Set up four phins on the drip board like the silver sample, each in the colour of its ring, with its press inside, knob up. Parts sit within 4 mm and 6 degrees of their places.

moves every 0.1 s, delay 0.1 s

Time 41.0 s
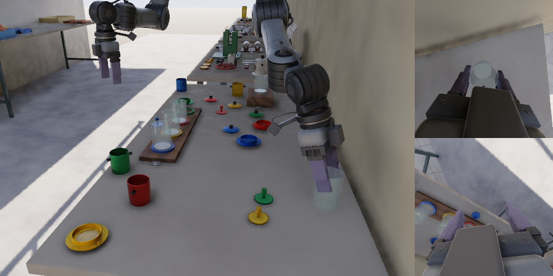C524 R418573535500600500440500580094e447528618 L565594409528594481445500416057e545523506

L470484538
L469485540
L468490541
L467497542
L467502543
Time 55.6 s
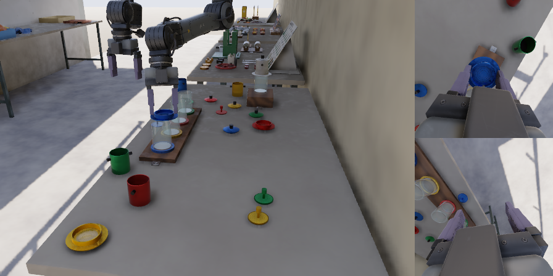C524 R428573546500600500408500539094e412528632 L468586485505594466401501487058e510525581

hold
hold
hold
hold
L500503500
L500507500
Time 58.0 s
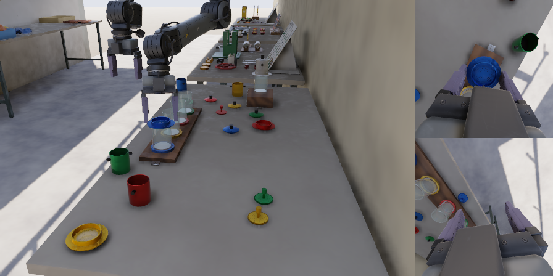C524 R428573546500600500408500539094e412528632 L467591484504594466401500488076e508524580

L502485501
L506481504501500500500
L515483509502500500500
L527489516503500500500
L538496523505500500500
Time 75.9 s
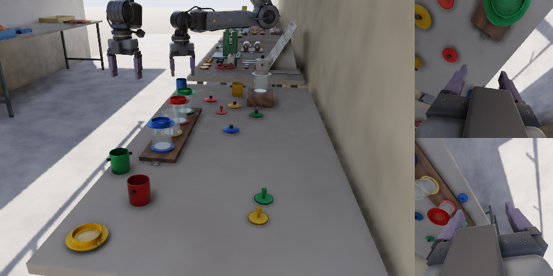C524 R428573546500600500408500539094e412528632 L473585604500600500403500476073e561528626

L494510550500495500500
L494510549501495500500
L494511550501496500500
L493512549501496501500
L494512545501496501500
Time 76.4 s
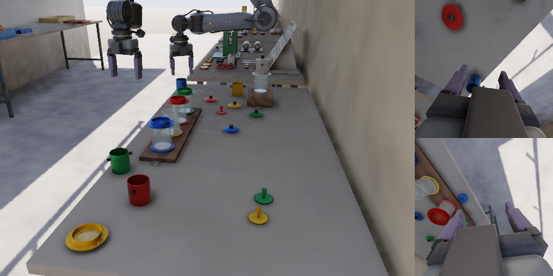C524 R428573546500600500408500539094e412528632 L470591632501600500405501468073e557529610

L494512541500496500500
L495510535500497500500
L496508527501498500500
L498506520501498500500
L498504513
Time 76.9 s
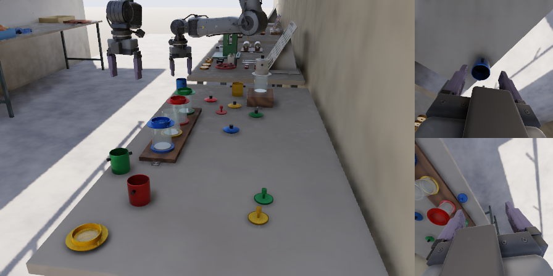C524 R428573546500600500408500539094e412528632 L467597653500600500408500461073e543533608

L499502506
hold
hold
hold
L499504500
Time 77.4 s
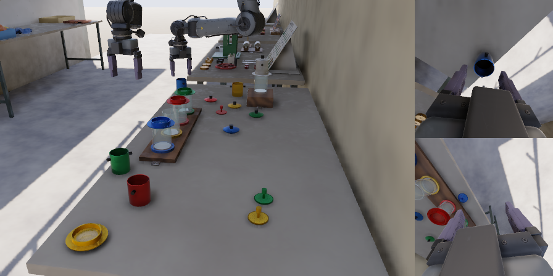C524 R428573546500600500408500539094e412528632 L467598656500600500408500460073e543533609

L500509499
L500515500
L501519499
L500518500
L500515500
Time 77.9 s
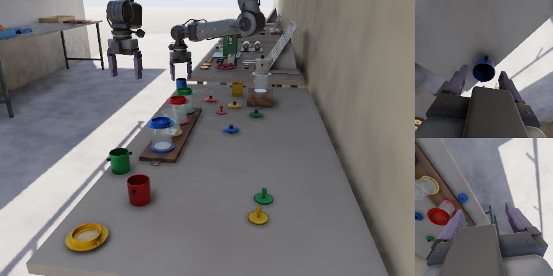C524 R428573546500600500408500539094e412528632 L467604655500600500408500460073e544533612

L500510500
L500506500
L500503500
hold
hold
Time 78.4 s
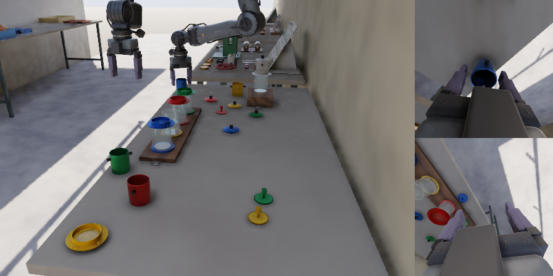C524 R428573546500600500408500539094e412528632 L467609656500600500408500460073e544533614

L500500499500500500473
hold
L500500500
hold
hold
hold
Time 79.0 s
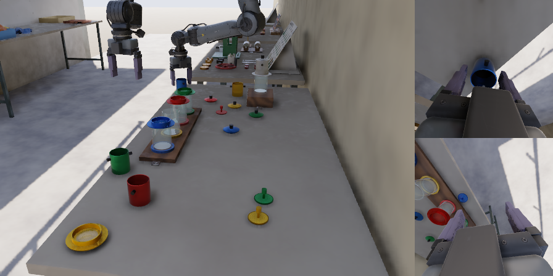C524 R428573546500600500408500539094e412528632 L467609655500600500408500460059e544533614

hold
hold
L500499500500500500492
L500494500
L500489498
L500483491
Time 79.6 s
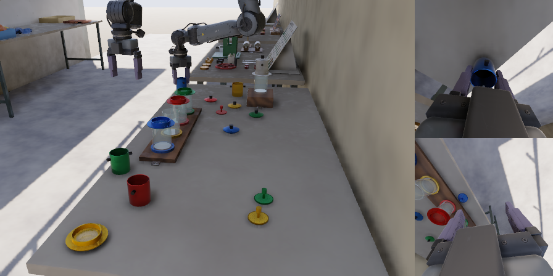C524 R428573546500600500408500539094e412528632 L467607655500600500408500460052e544533613

L500479482500501500500
L499478468500503500500
L499479457500504500500
L499479453500505500500
L499479452499505500500
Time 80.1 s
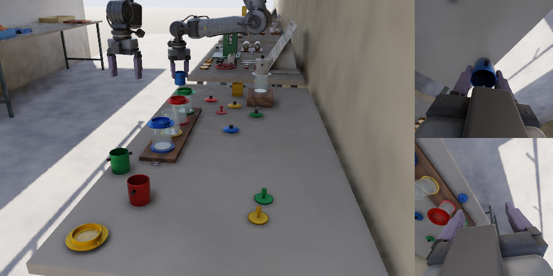C524 R428573546500600500408500539094e412528632 L467595637500600501406500466052e553530612

L499479451499504500500
L499480450499504500500
L499480450500505500500e502500523
L498480450500505500500e495502523
L499480450499504499500e488504517
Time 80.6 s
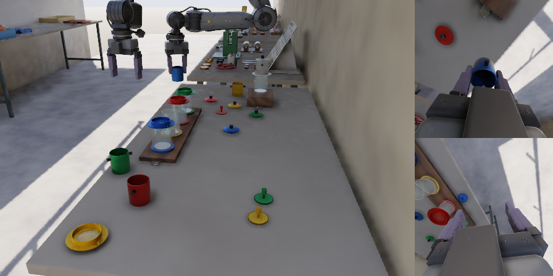C524 R428573546500600500408500539094e412528632 L467584612499600501404500474052e557529621

L499480450499505499500e483506510
L498481450499505500500
L498482449499504500500
L498488447500505500500
L498495446500505500500
